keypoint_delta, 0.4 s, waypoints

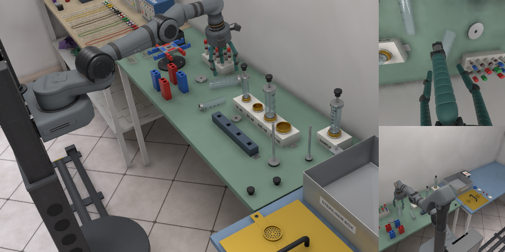R 24 961 1643, 7 99 8, -92 4 39, 90. Base. Camera 1069, -8 60 79, 99 13 0

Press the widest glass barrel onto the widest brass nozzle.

R501535501500500500500500500 B500500500
